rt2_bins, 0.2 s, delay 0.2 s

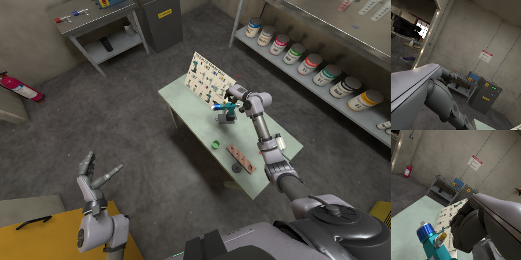R 597 -342 293, 31 16 -94, 90 28 34, 0, tips 23 46 83, 21 52 126, 5 44 75, -11 39 71, -27 37 61. L 383 286 451, 78 -52 -36, -61 -76 -22, 96, tips 15 12 123, 26 -105 124, 5 -106 125, -16 -106 122, -40 -102 103. Base. Head -18 69. Camera 213 -17 958, 34 -11 -93, -31 -95 0

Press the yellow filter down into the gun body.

0 128 128 118 128 129 127 255 128 128 128 128 128 128 128 128 128 128 128 128 128 128 128 128 128 128 128 128 128 0 128 128 128 128 128 128 128 128 128 128 128 128 128 128 128 128 128 128 128 128
